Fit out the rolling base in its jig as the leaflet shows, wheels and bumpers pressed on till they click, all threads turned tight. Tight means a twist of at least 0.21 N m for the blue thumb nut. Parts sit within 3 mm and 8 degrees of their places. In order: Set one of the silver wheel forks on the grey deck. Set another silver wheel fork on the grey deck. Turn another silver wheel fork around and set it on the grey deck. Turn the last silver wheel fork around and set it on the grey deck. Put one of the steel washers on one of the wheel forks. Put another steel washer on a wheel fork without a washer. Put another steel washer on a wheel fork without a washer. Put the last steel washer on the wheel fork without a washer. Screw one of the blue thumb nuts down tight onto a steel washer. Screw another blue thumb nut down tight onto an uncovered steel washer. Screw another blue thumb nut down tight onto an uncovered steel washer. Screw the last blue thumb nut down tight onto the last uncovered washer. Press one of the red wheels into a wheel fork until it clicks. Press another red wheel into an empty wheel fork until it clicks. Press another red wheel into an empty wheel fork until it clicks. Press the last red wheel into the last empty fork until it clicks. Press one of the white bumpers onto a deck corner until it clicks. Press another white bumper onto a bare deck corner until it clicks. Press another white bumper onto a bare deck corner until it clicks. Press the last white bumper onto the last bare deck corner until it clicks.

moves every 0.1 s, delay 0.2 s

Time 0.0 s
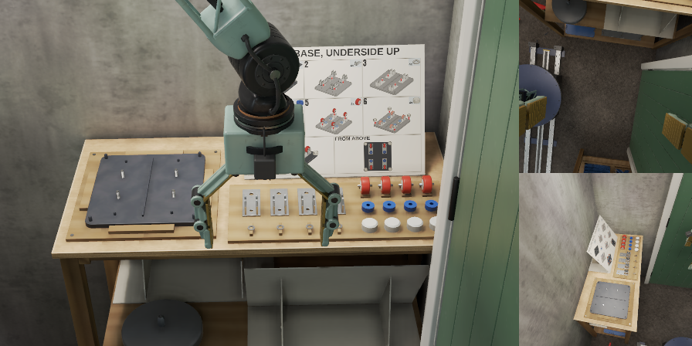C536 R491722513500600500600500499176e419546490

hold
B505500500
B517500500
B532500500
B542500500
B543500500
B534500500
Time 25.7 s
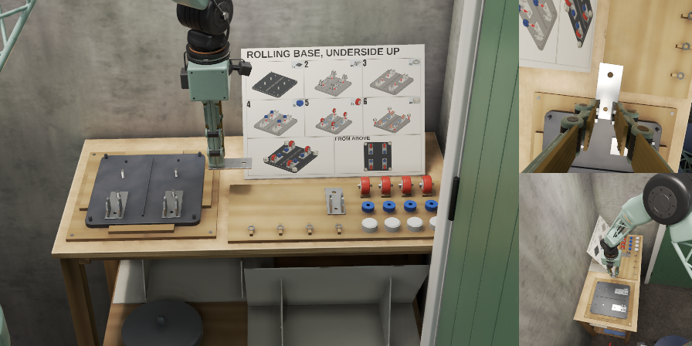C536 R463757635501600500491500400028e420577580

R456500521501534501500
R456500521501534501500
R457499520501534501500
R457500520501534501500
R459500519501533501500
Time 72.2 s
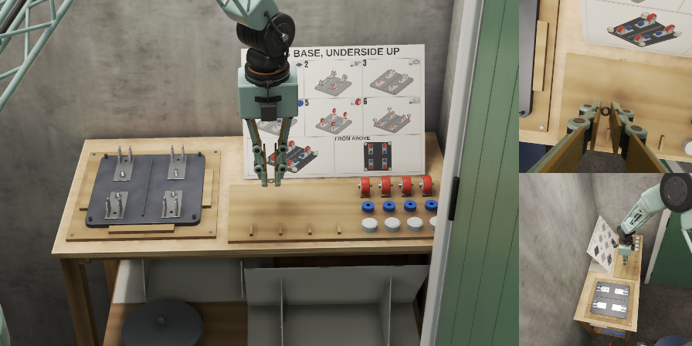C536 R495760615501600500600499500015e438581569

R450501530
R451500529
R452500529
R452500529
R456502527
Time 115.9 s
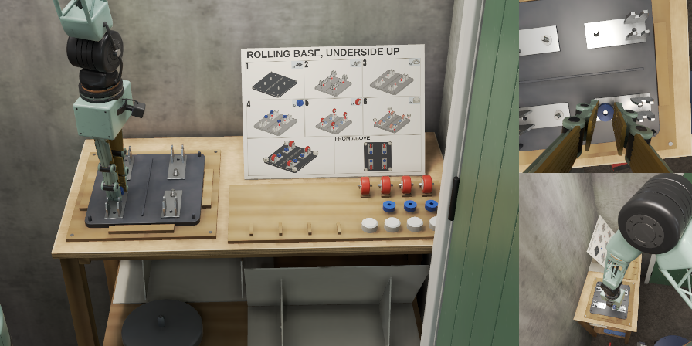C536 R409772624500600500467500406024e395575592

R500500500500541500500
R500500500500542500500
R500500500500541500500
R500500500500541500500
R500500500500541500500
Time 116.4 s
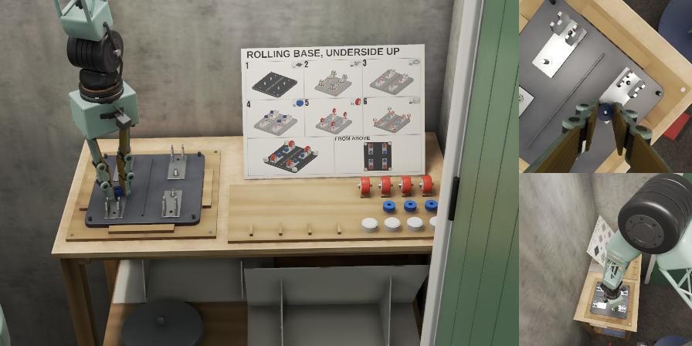C536 R409772624500600500411500454024e395575592

R500500500500539500500
R500500500500526500500
hold
hold
hold
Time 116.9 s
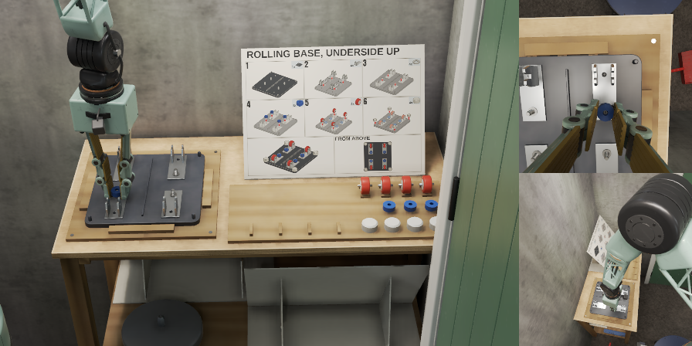C536 R409772624500600500402500519024e395575592

R500500500500500500510
hold
hold
hold
R500500500500492500500
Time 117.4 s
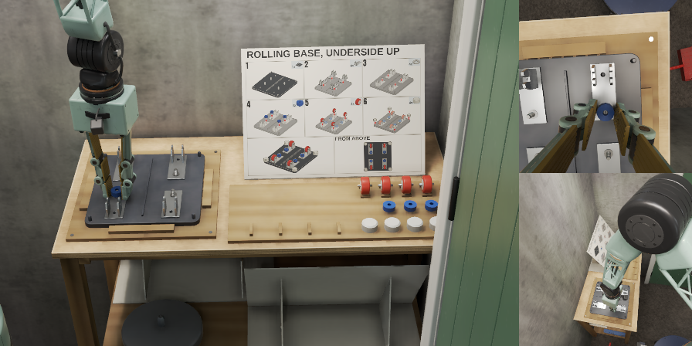C536 R409772624500600500402500521031e395575592

R500500500500477500500
R500500500500464500500
R500500500500459500500
R500500500500459500500
R500500500500459500500
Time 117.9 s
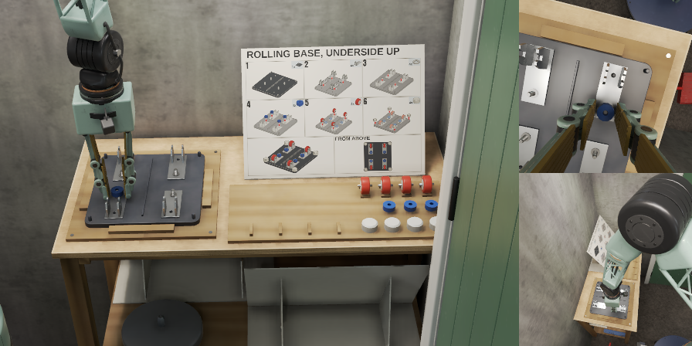C536 R409772624500600500401500484034e395575592

R500500500500458500500
R500500500500459500500
R500500500500459500500
R500500500500459500500
R500500500500459500500
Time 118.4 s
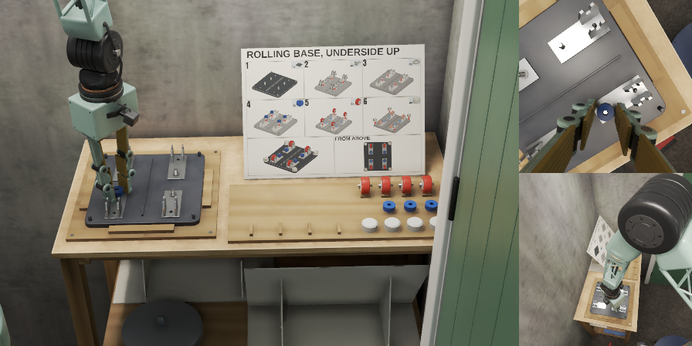C536 R409772624500600500434500425034e395575592

R500500500500459500500
R500500500500459500500
R500500500500459500500
R500500500500459500500
R500500500500459500500
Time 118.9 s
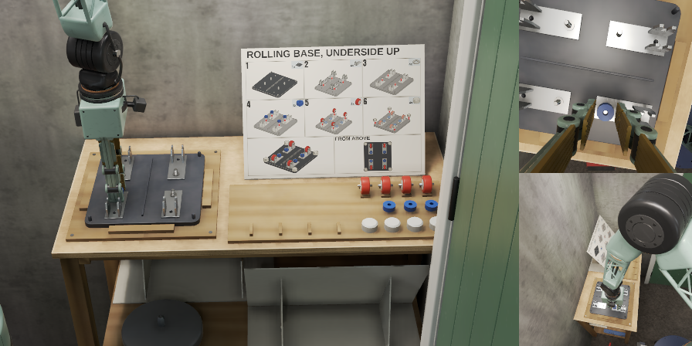C536 R409772624500600500511500401034e395575592

R500500500500459500500
R500500500500459500500
R500500500500459500500
R500500500500459500500
R500500500500459500500
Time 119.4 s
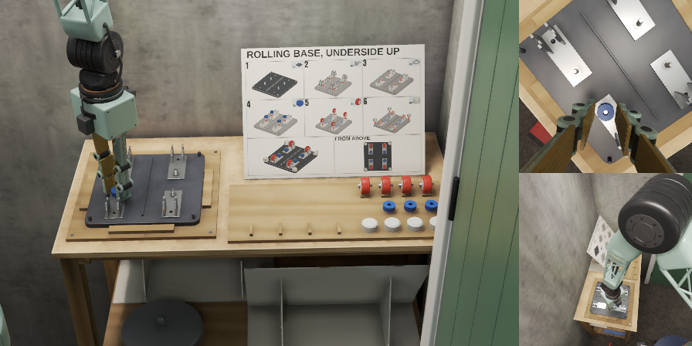C536 R409772624500600500576500435034e395575592

R500500500500459500500
R500500500500459500500
R500500500500459500500
R500500500500459499500
R500500500500459499500
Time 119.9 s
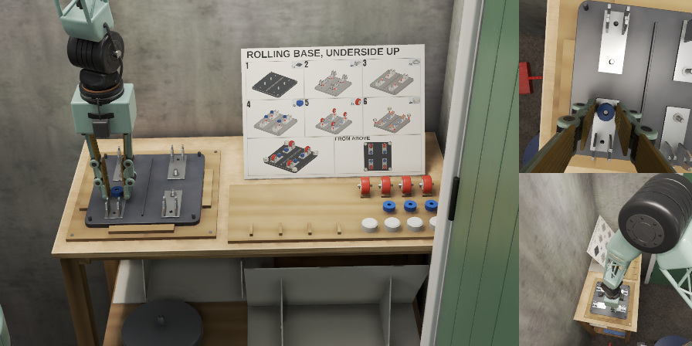C536 R409772624500600500600500497034e395575591

R500500500500459500500
R500500500500459500500
R500500500500459500500
R500500500500459500500
R501500500500459500500
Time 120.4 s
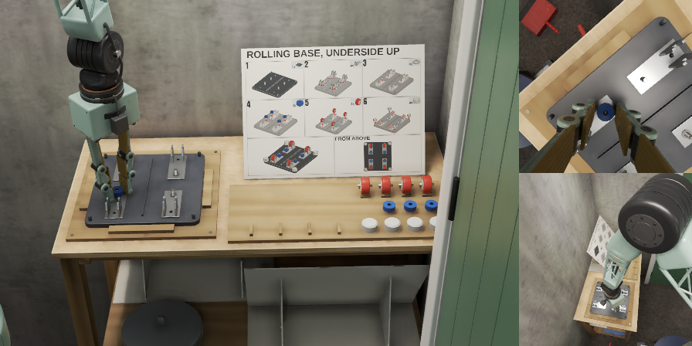C536 R409772624500600500570500572035e395575592

R500500500500459500500
R500500500500459500500
R500500500500459500500
R500500500500459500500
R500500500500460500500
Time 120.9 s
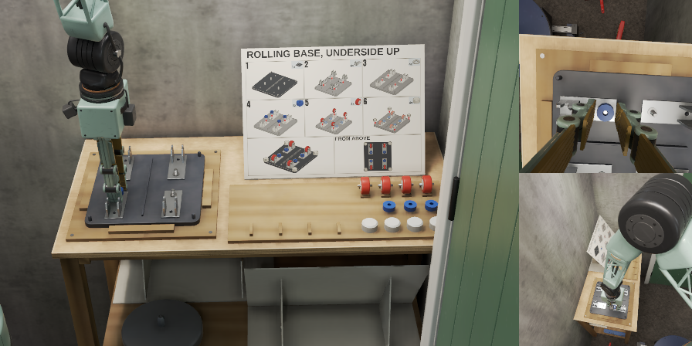C536 R409772624500600500501500600034e395575592

R500500500500462500500
R500500500500476500500
R500500500500491500500
hold
R500500500500501500480
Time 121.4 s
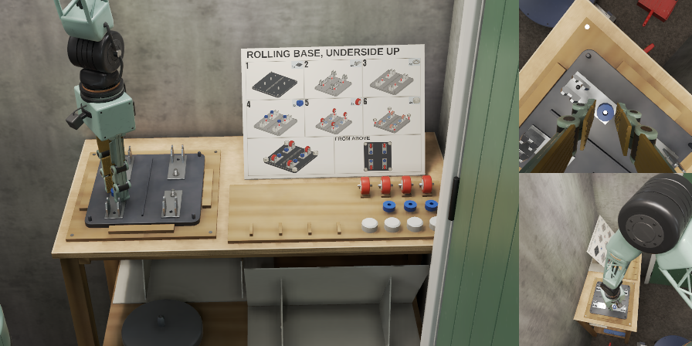C536 R409772624500600500445500584034e395575592

hold
hold
hold
hold
hold
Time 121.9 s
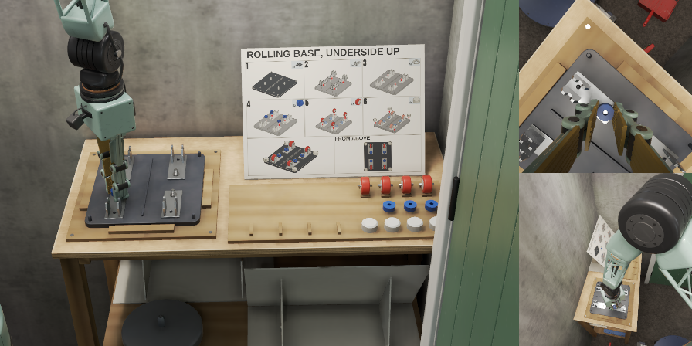C536 R409772624500600500446500584025e395575592

R500500500500502500500
R500500500500516500500
R500500500500532500500
R500500500500541500500
R500500500500542500500
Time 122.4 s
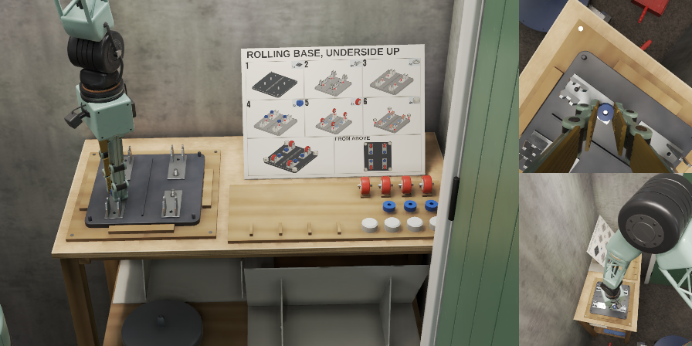C536 R409772624500600500459500591024e395575592

R500500500500541500500
R500500500500541500500
R500500500500541500500
R500500500500541500500
R500500500500542500500
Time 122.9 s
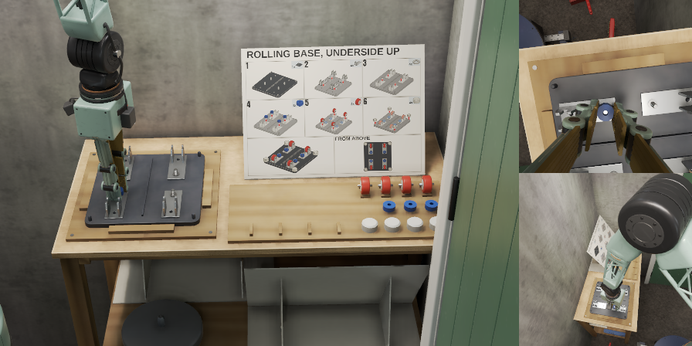C536 R409772624500600500533500594024e395575592

R500500500500542500500
R500500500500541500500
R500500500500541500500
R500500500500541500500
R500500500500541500500
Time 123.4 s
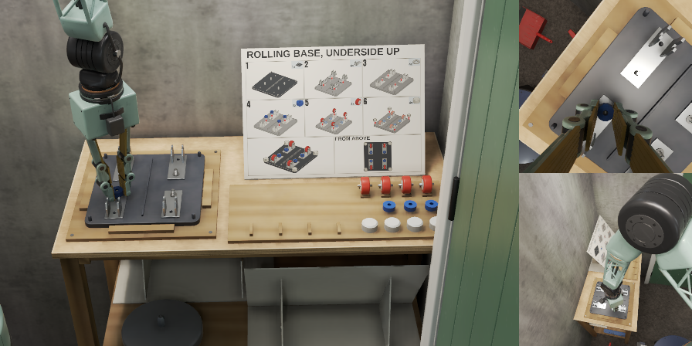C536 R409772624500600500589500545024e395575592

R500500500500541500500
R500500500500542500500
R500500500500541500500
R500500500500541500500
R500500500500542500500
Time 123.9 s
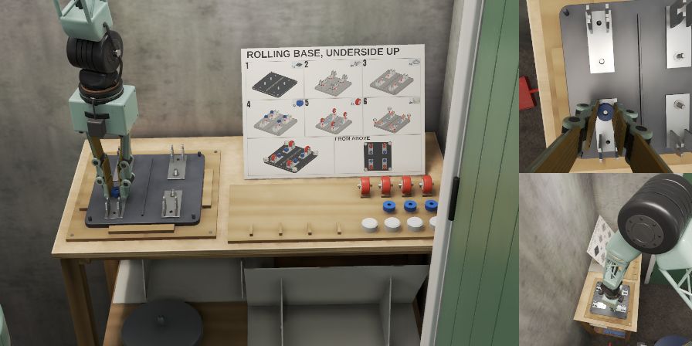C536 R409772624500600500598500479024e395575592

R500500500500542500500
R500500500500541500500
R500500500500541500500
R500500500501541500500
R500500500501541500500
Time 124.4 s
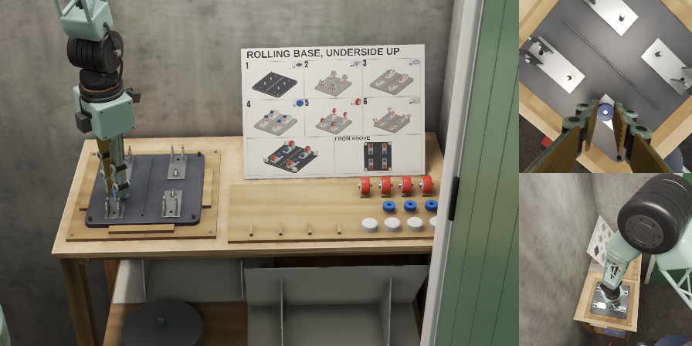C536 R409772624500600500556500417024e395575592

R500500500500541500500
R500500500500542500500
R500500500501542500500
R500500500500541500500
R500500500500539500500
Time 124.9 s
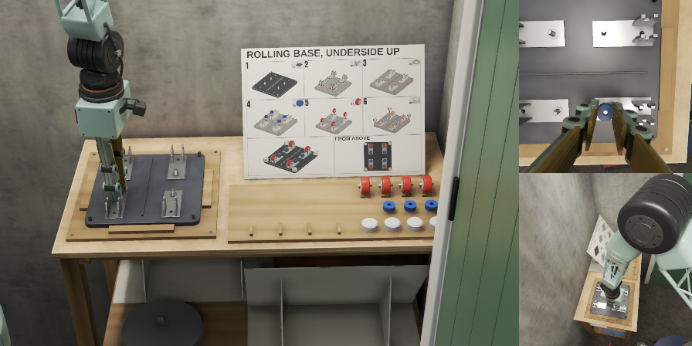C536 R409772624500600500476500403024e395575592

R500500500501536500500
R500500500500533500500
R500500500500532500500
R500500500500526500500
R500500500500515500500
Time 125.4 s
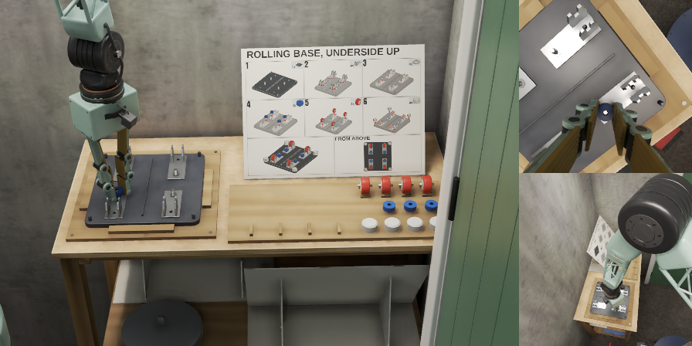C536 R409772624500600500422500437024e395575592

hold
hold
hold
R499500500500506500500
R499500500500512500500
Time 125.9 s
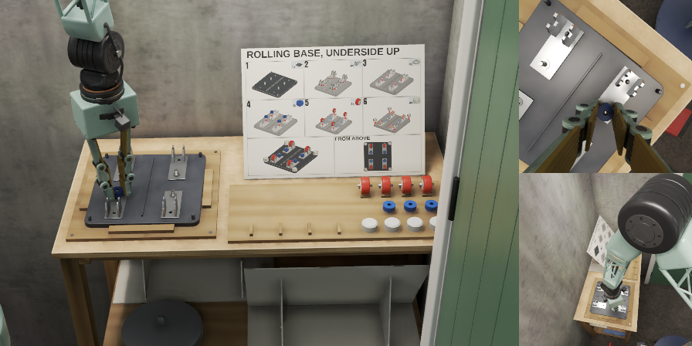C536 R409772624500600500412500452024e395575592

R499501500500515500500
R500501500500515500500
R500500500500511500500
hold
hold
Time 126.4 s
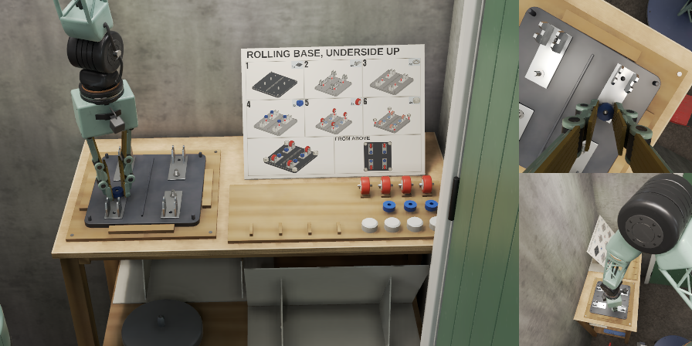C536 R409772624500600500406500467025e395575592

R499500500500503500512
hold
R500500500500502500500
hold
hold
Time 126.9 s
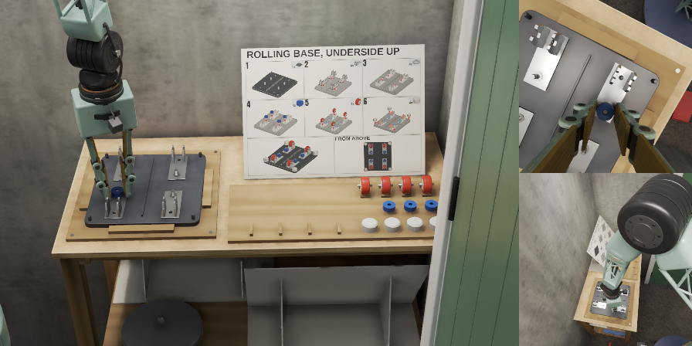C536 R409772624500600500405500470037e395575592

hold
R500486500500499500500
R504472499500497500500
R520468497500492500500
R539477496500486500500
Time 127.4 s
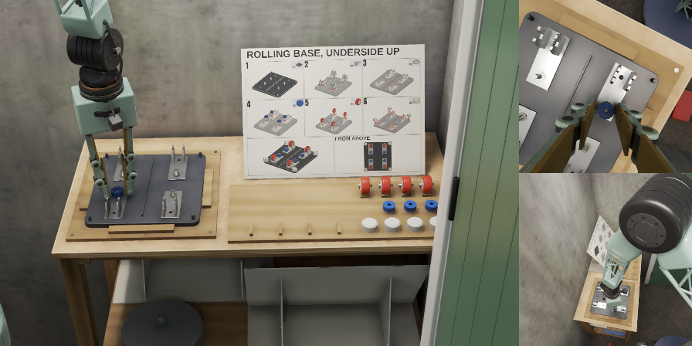C536 R409769624500600500405500469037e395574591

R551488495499483501500
R554495494499483500500
R556500494499483500500
R556501494500483499500
R557500494500483498500
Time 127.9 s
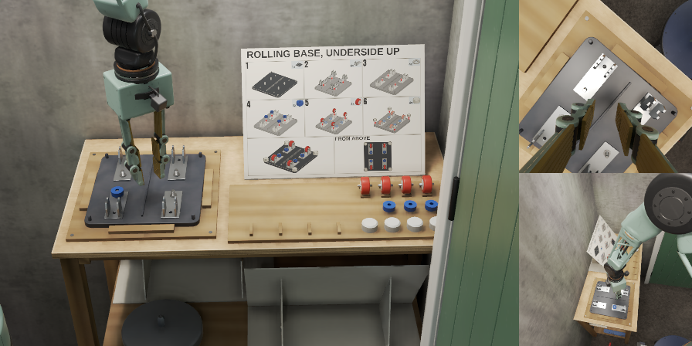C536 R431760622499600500416499446037e404568579

R556501494500484498500
R557500494500483498500
R557501494500483498500
R556501494500483498500
R556501494500484498500
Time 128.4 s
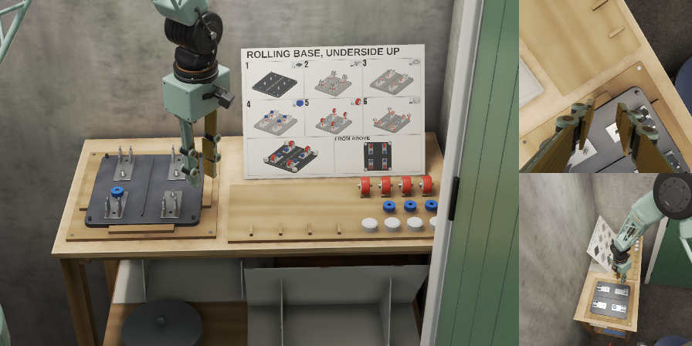C536 R460760619498600500436499423037e421573574

R556501494500484498500
R555500494500483498500
R556500494500483497500
R556501494500483497500
R556501495500483498500
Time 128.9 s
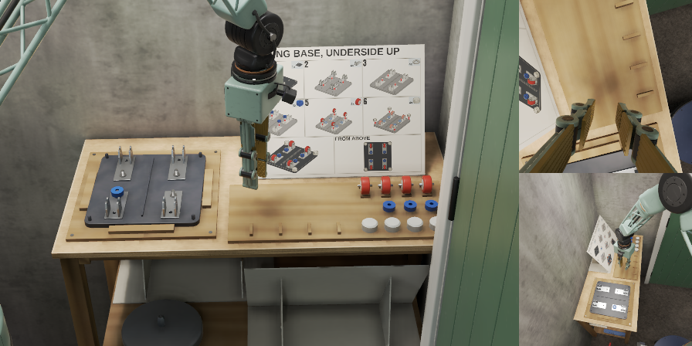C536 R489760617498600500463499407037e437580569

R556501494500483498500
R556501494501484498500
R555500494501484498500
R556501494500484498500
R555501494500483498500
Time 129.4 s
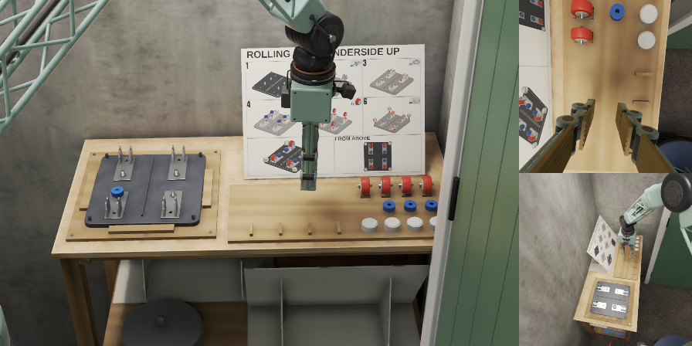C536 R518760614498600500492500400037e451590565

R555501494501483498500
R554502494501484497500
R549505495500485497500
R543509496500487498500
R532515498501489498500
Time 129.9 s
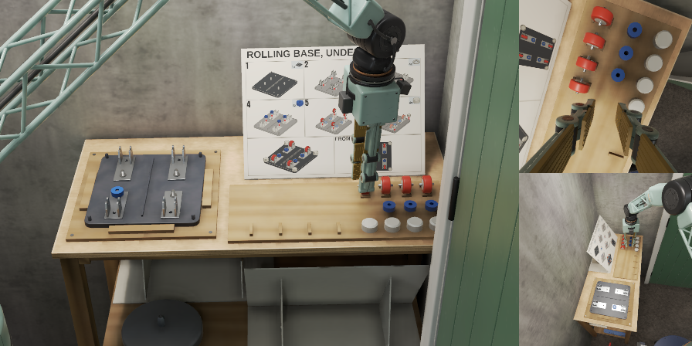C536 R546760611498600500522500403037e466604561

R521520499501491498500
R510520499
R504517500500498497500
R500510500
hold
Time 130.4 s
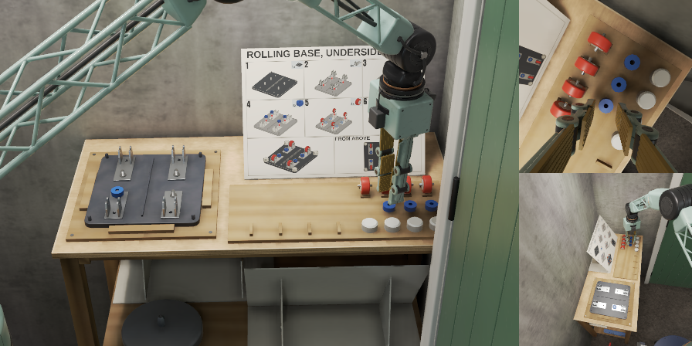C536 R559768610498600500537500407037e475617561

hold
hold
R500508500500504500500
R500515500500507500500
R500518500
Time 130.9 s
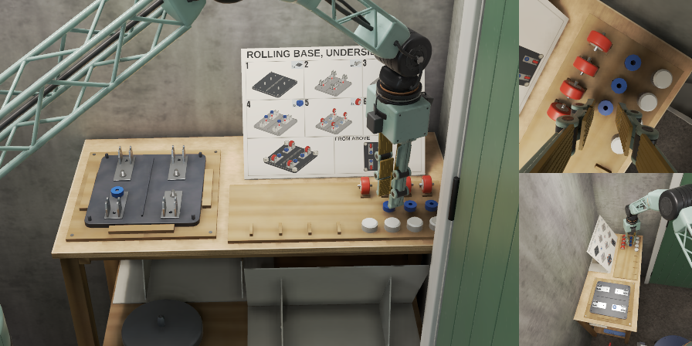C536 R559770610500600500537500407037e475618561

R500513500
R500507500
hold
R500500500
R500500500500501500478
